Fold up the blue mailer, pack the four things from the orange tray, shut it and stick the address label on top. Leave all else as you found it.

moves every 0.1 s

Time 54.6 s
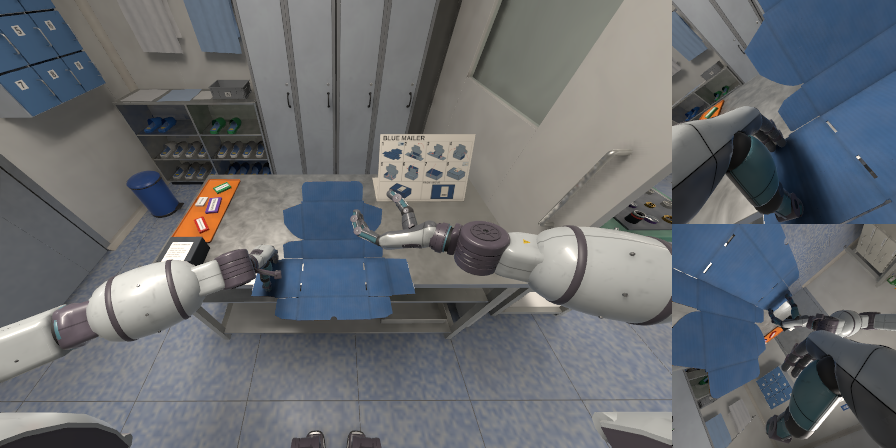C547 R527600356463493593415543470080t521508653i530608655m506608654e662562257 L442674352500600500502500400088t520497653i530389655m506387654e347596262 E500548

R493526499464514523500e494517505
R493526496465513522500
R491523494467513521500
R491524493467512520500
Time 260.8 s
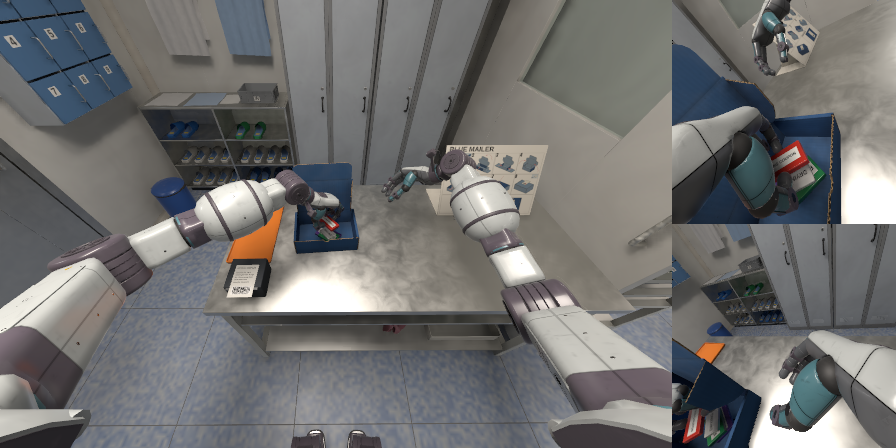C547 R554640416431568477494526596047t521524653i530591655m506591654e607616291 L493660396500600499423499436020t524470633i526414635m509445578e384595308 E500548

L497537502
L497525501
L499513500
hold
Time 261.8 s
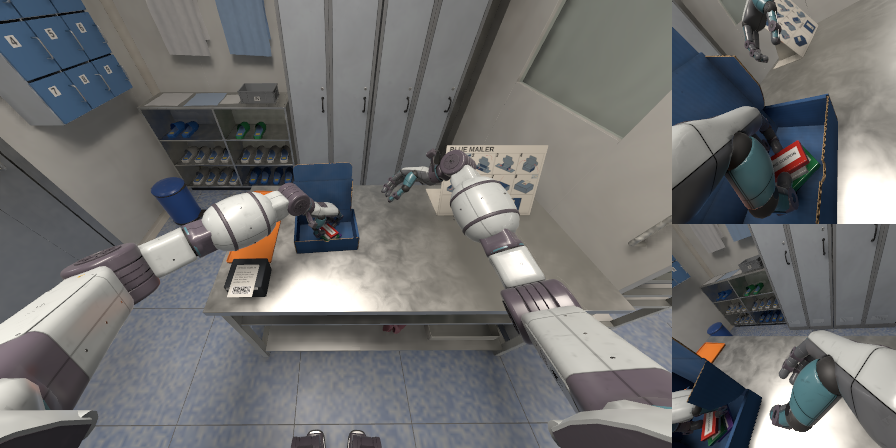C547 R555639416430568477494526596047t521524653i530591655m506591654e607616292 L493670396500600500423500436020t524470633i526414635m509445578e386600307 E500548

hold
hold
L500501500t500498499i500503499
Lt499500500i500501500
L500501500t500501500i500499500
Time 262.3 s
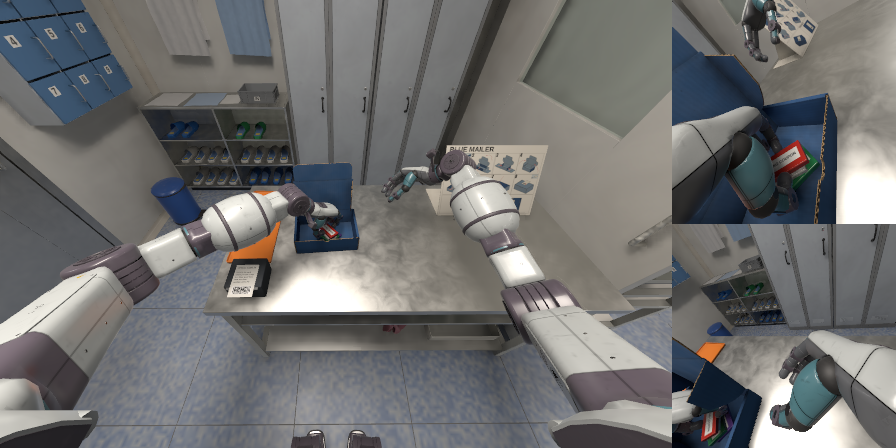C547 R554639416431568477494526596047t521524653i530591655m506591654e607616292 L493670396500600500423500436021t524470633i525413635m509445578e386600307 E500548

hold
Lt500501500i500499500
L500497500t500502500
L500480500t500506500i499495500m500500501
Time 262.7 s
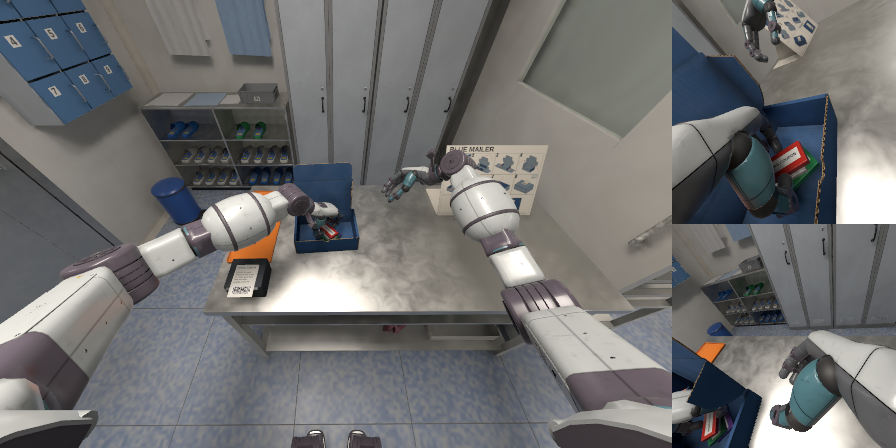C547 R555640416431568477494526596047t521524653i530591655m506591654e607616291 L493669396500600500423500436023t524472633i525412635m509445578e386600307 E500548

L500461498t500506500i499494500m500501507e490482505
L499450488t500503500i499496500m500502509
L494454474m500502509
L478468464m500500507
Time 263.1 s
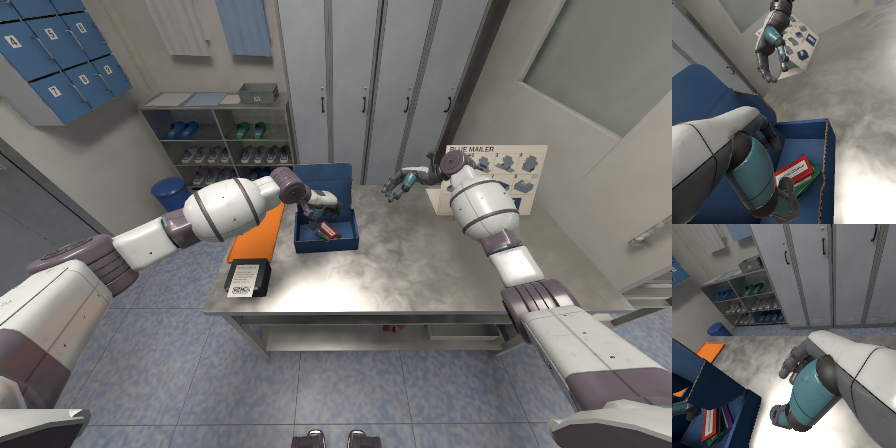C547 R554640416430568477494527596047t521524653i530591655m506591654e607616292 L490650389500600501423501436029t524477633i524407635m509447588e379593306 E500548

L462481460m500499505
L450490462498495498500
L444493467496490495500m500499502e451484455
L438498475493483492500e453482451
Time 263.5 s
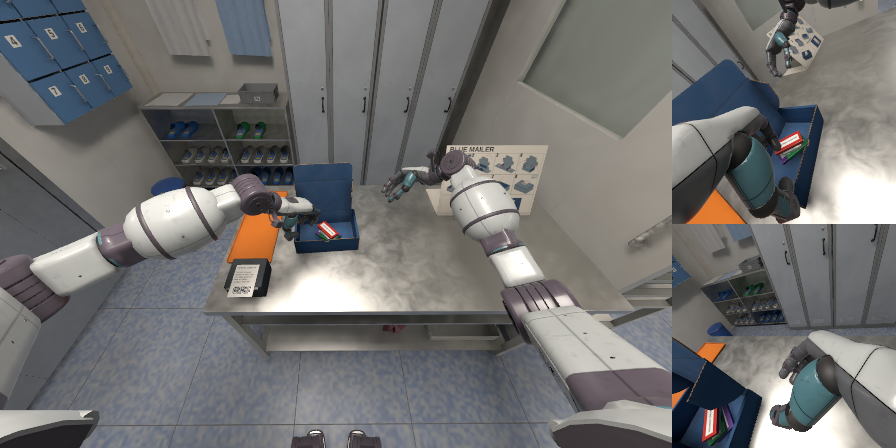C547 R555640416430568477494526596047t521524653i530591655m506591654e607616292 L469645374505600498430502429030t524476633i524407635m509446592e359587291 E500548

L435499483491476489500e457482449
L434501487491473488500e461481448
L438502489492474489500
L461500493494483493500
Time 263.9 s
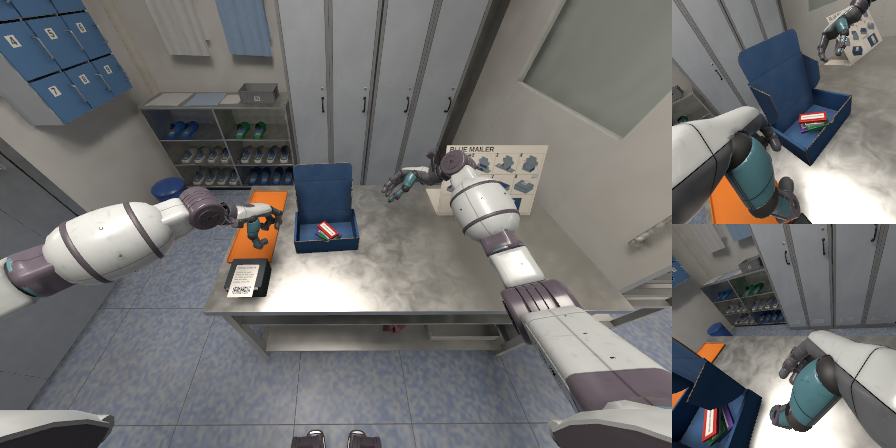C547 R555639416430568477494526596047t521524653i530591655m506591654e607616292 L444645369523597491461501408030t524476633i524407635m509445593e342579270 E500548

L486501497
hold
hold
L500500501
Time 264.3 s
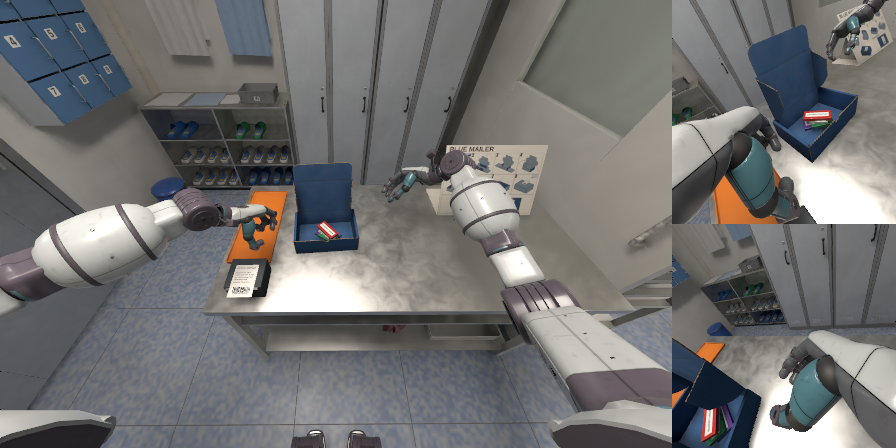C547 R554640416430568477494527596047t521524653i530591655m506591654e607616291 L442645369524597490463499407030t524476633i524407635m509445593e340578267 E500548

hold
Lt500500501i500499502m500500501
Lt500505509i500491511m499499514
Lt500518518i502478518m498489538
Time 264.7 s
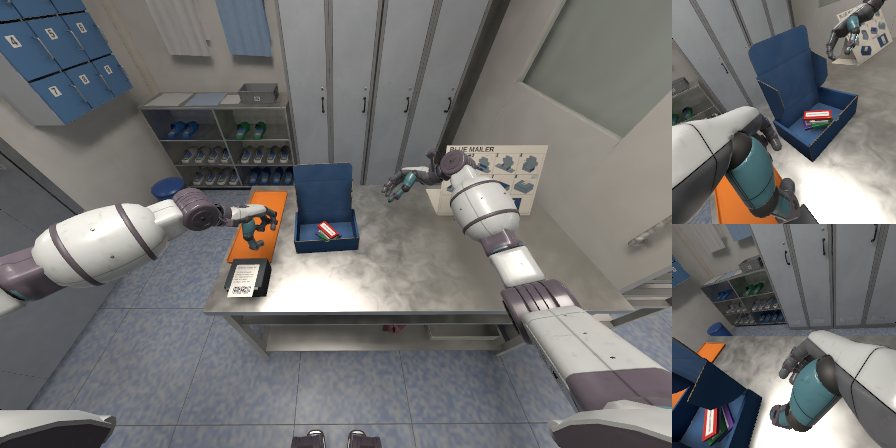C547 R555639416431568477494526596047t521524653i530591655m506591654e607616292 L442645369524597490463500407036t524479639i524401643m508446602e341578267 E500548

Lt499531517i503471515m497454555
Lt499529509i505478507m498429544
Lt498518501i504490501m499438521
Li503495499m500471503
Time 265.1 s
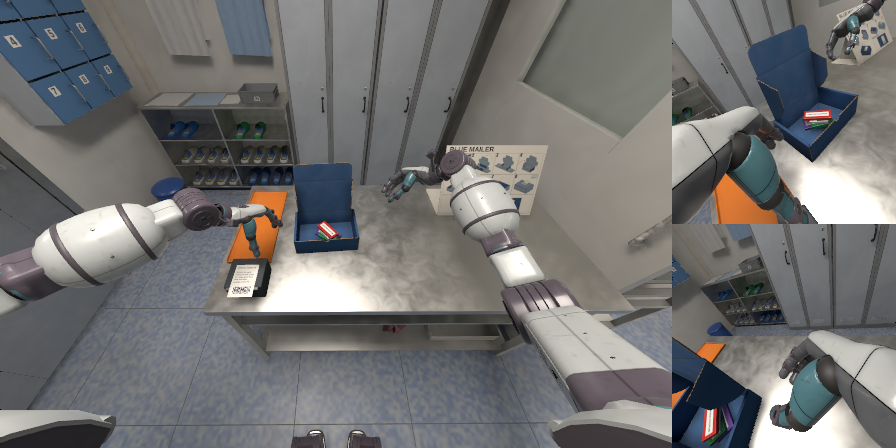C547 R555639416431568477494526596047t521524653i530591655m506591654e607616292 L442645369524597490463500407116t523511652i529374655m506376655e341578267 E500548

Lt498504499m500489500
hold
hold
hold
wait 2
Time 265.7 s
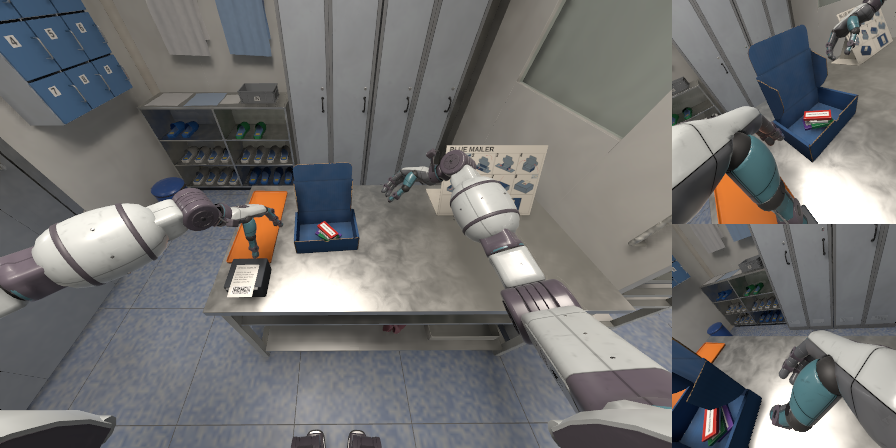C547 R555639416431568477494526596047t521524653i530591655m506591654e607616292 L442645369524597490463500407119t521514652i530373654m505370655e341578267 E500548

R488479492509502492500t500502500i499497500m500498500 L497500526493494497500t500493502i500501500m500502500
R474458484518503485500t500505500i499494500m500496500 L494500553485488494500t500489502i500504500m500505500
R466445479523503481500t500505500i500494500m500496500 L493499567481485492500t500487502i500507500m500508500
R464447477524503480500t500505500i500494500m500496500 L492500570480484492500t500488500i500506499m500510500e538511555
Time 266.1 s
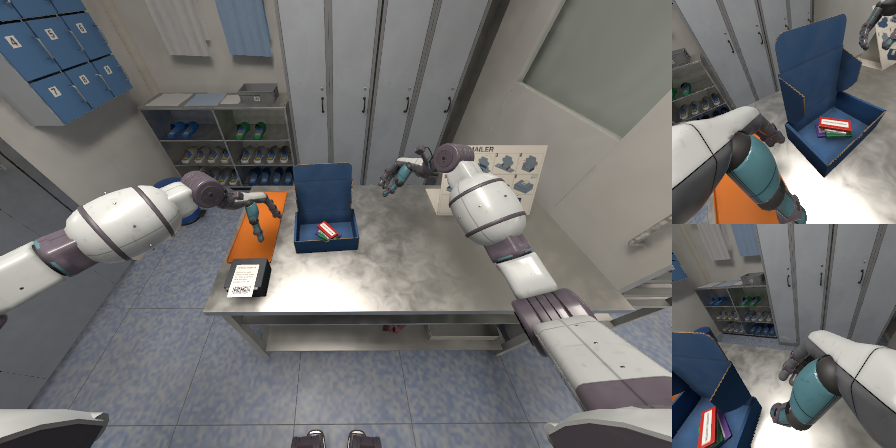C547 R546626411445583495500506600039t521528653i530586655m506588654e613617286 L441645386533592477476484404106t521504654i530380656m506375655e349583280 E500548

R462447478524504480500t500504500i500494500m500496500 L492501570481484492500t500491499m500511499e542507556
R460451480523504481500t500504500i500494500m500496500 L492500568482484493500t500499500i500505499m500511500
R458460487520503484500t500505500i500494500m500496501 L494500562483486494500t500499500i500502500m500504500
R458474494515502487500t500505500i500494500m500496501 L496501554485488495500t500498500i500503500m500504500
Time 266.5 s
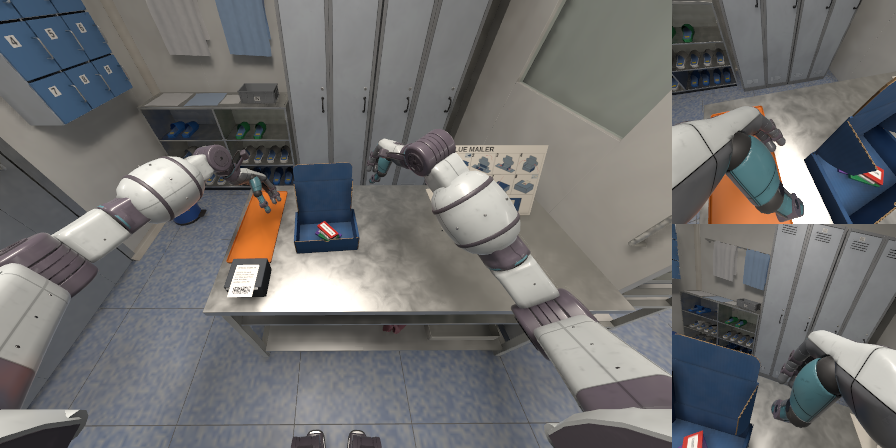C547 R531605405471592528503472596028t521533653i530579655m506583654e611618287 L439644414549578461493459409090t521498654i530387655m506387655e370585303 E500548

R458483500512501490500t500505500i500494500m500495500 L497502548487489496500t500497500i500501500m500501500
R453488504512501490500t500505500i500493500m500494500 L509500543488490497500t500501500i500499500
R443491508512502490500t500505500i500493500m500494500 L533497536488492499500t500500499i500502500m500501500
R435495511512502490500t500505500i500493500m500494500 L554495526489496502500t500492500i500504500m500503500
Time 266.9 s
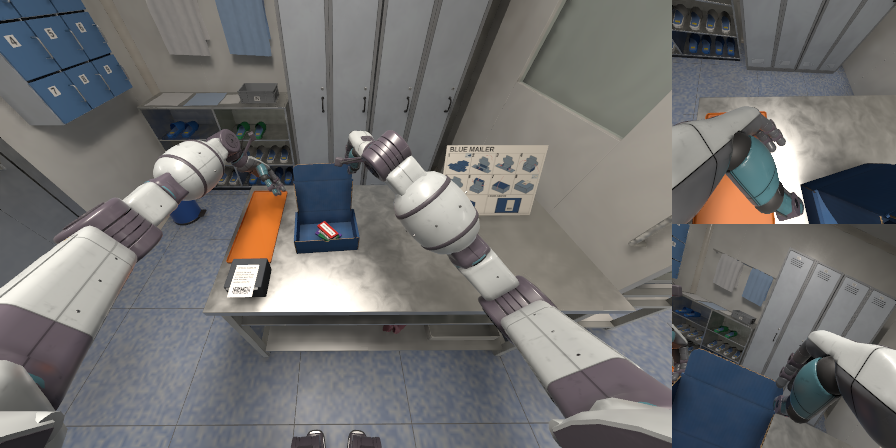C547 R511599407486589544500455589014t522539653i530571655m506577655e596620295 L445643431560565454502441419088t521496653i530387655m506388654e395581322 E500548

R433497513512502490500t500505500i500493500m500494500e446501524 L566494515492500503500t500501500i500499500m500501500e557483531
R445498510510501491500t500505499i500495499m500494499 L568494506495502504500t500501500i500500499
R471498504506500495500t500505500m500494500 L563494501497502503500
R492501500502500499500t500505500m500494500 L557496497498501502500i500501500
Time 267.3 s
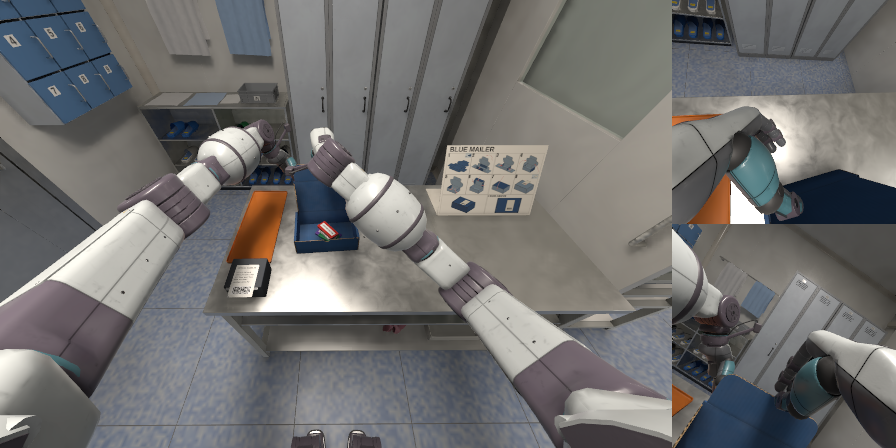C547 R490598412498583556495444583001t522545653i530564654m506569655e578620303 L472641434557563447503434425085t521495653i530389654m506390654e417576332 E500548

Rm500495500 L552498495
Rt500505500 L540499495
Rt500508497i500495498m500497498 L519501497
Rt502520493i499487495m501493497
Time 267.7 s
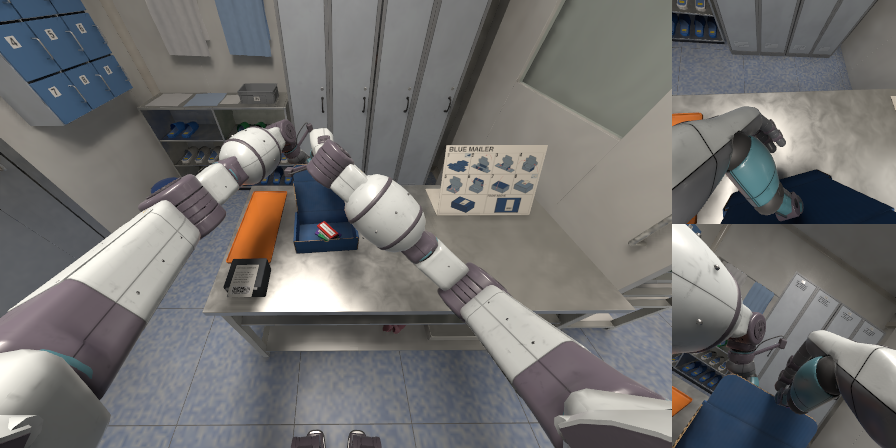C547 R489598412497583556496444583000t522549653i530565655m506564654e577620303 L488640432555563446504433426085t521495653i530389655m506390654e422578333 E500548

Rt503526489i499482493m501492496
Rt502518493i499487495m500496498
Rt501509497i500493497m500499500
Rt500501499i500498499m500502501
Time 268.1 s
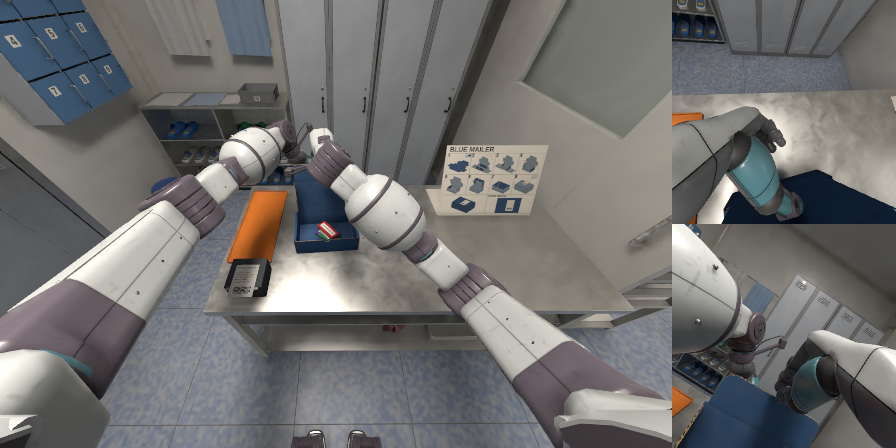C547 R490598412497583556496444583000t521552652i530564655m506561653e578620303 L488640432556563446504433426085t521495653i530389655m506390654e422578333 E500548

R502499500t500499499i501499499m500503501 L501500500
L501500500
R500499500m500501500
R500499500i500499500
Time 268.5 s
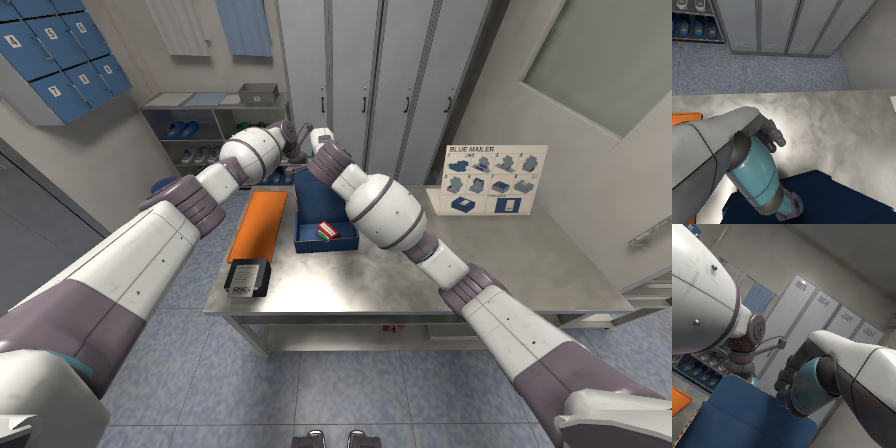C547 R490597412497583556496444583000t521549652i531564654m506563654e578620303 L488640432556563446504433426085t521495653i530389655m506390654e422578333 E500548

hold
hold
R500505503t502516495i499489496m500495498
R500511507t504529488i498481491m501491496
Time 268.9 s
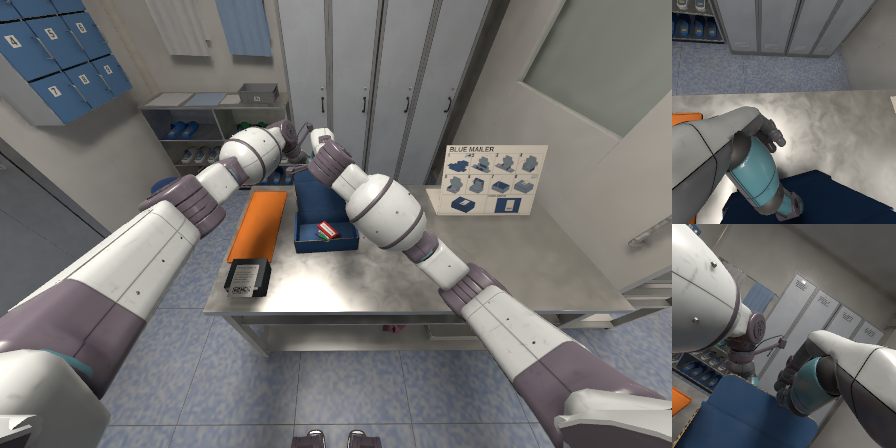C547 R490599413497583556496444583000t520552651i531563654m506562653e578620303 L488640433556563446504433426085t521495653i530389655m506390654e422578333 E500548

R500514509500501500500t504530486i498480490m501490495 L500500500
R500512508t503521490i498485493m500494497
R500509496t502514494i499490496m499497498
R502508479t502506497i500493498m499499500e508508490
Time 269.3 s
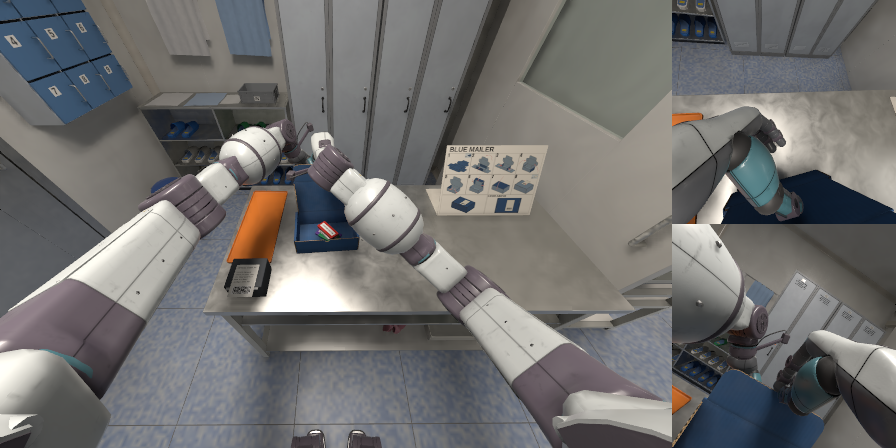C547 R490602414498582556496443582000t520554651i532563654m505563653e578622302 L488640433556563446504433426085t521495653i530389655m506390654e422578333 E500548

R503510472t500498500i499499500m500500501e511511487
R503512475t500495500i499500500m500501501e509511486
R502515484t500497500i500502500
R501518493i500502500
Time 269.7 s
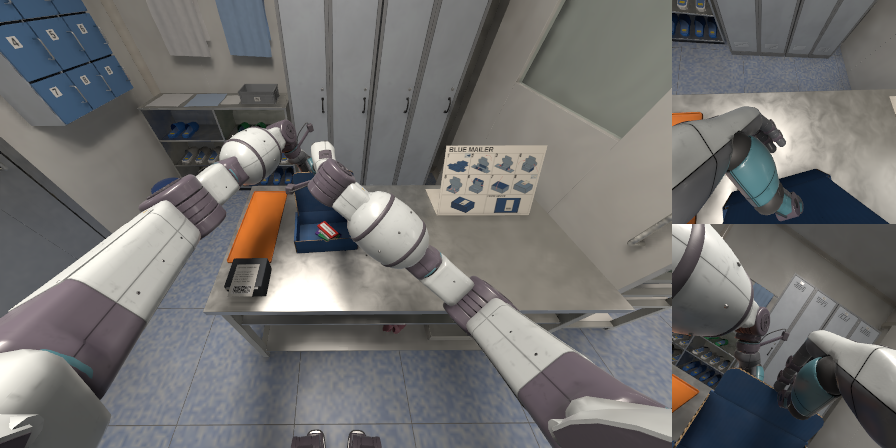C547 R490603404498582558496442582000t519549651i532564655m505565653e581625298 L488640433556563446504433426085t521495653i530389655m506390654e422578334 E500548

R501521498499500500500t501504499i500498499m501497500
R501524501500500500500t502506499i499496499
R501523501504500501500t502507498i499495498m501497500
R501520496508500501500t501503500i499496499
